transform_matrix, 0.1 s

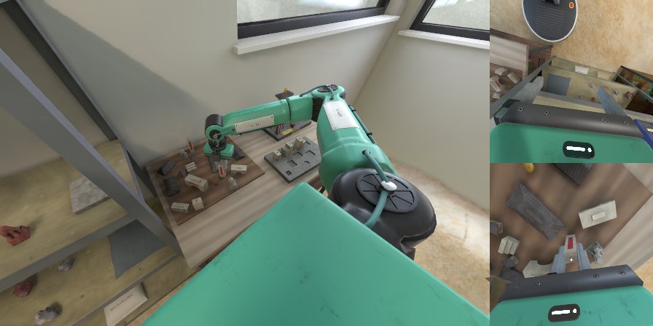R 536 -285 933, 0 0 -100, -81 -59 0, 21. L 316 279 1222, -1 0 -100, 0 100 0, 110. Base. Head -41 48. Camera 114 -52 1482, 50 -44 -75, -66 -75 0
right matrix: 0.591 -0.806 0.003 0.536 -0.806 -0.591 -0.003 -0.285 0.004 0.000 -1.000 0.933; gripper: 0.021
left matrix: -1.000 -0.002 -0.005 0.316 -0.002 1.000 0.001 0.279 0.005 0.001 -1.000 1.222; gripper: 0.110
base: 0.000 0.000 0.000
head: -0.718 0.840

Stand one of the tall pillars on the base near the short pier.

right matrix: 0.626 -0.780 0.002 0.526 -0.780 -0.626 -0.003 -0.297 0.003 0.001 -1.000 0.966; gripper: 0.000
left matrix: -1.000 -0.002 -0.005 0.316 -0.002 1.000 0.001 0.280 0.005 0.001 -1.000 1.222
